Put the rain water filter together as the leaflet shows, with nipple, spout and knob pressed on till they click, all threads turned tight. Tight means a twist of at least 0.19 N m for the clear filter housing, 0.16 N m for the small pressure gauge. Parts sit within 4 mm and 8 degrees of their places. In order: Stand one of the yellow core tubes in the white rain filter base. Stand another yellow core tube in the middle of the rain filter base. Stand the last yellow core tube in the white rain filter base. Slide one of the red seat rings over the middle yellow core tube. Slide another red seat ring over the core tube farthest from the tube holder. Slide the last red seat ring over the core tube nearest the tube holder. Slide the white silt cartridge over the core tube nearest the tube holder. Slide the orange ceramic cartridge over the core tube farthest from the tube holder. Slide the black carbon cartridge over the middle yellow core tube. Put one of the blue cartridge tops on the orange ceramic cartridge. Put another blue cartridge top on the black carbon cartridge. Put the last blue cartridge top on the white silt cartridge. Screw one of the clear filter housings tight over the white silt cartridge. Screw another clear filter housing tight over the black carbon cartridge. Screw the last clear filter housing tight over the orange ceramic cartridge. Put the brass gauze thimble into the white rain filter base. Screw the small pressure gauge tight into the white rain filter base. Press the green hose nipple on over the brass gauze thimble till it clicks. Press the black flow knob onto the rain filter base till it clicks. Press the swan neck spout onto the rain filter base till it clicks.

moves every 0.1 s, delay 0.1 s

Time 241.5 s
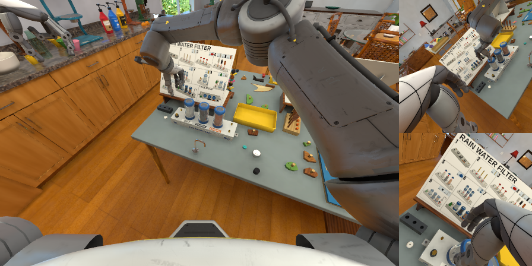C550 R470587396499600500540501591054t513515634i526585636m507586635r489543571e534516330 L387539364500600500430500429061t512488634i526410635m506410635r489457571e357507263 E500550

R519447488499521500500
R522448487499521500500
R525450485499521500500
R528452484499521500500
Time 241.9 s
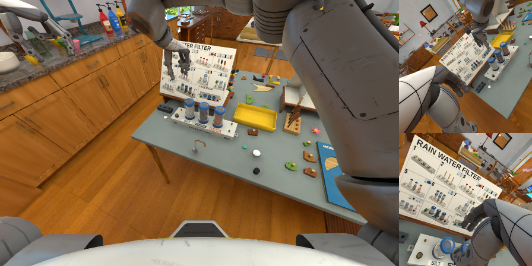C550 R478565392498600499566502575054t513515634i526585636m507586635r489543571e535504326 L387539364500600500430500429061t512488634i526410635m506410635r489457571e357507263 E500550

R531456482499522500500
R534459480499523500500e510478489
R538463478499523500500
R541466476500523500500e518477488
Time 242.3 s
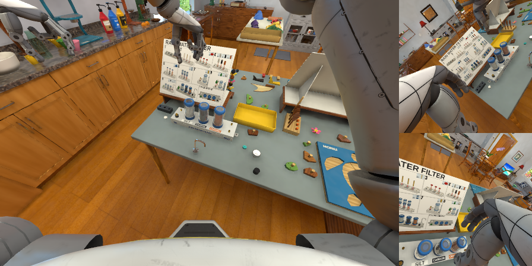C550 R491547384496600500587503550054t513516634i526585636m507586635r489543571e541493321 L387539364500600500430500429061t512488634i526410635m506410635r489457571e357507263 E500550

R544473474500523500500e520474484
R546478473499523500500e519471479
R548485472499523501500e523474480
R550492471499523501500e530482486
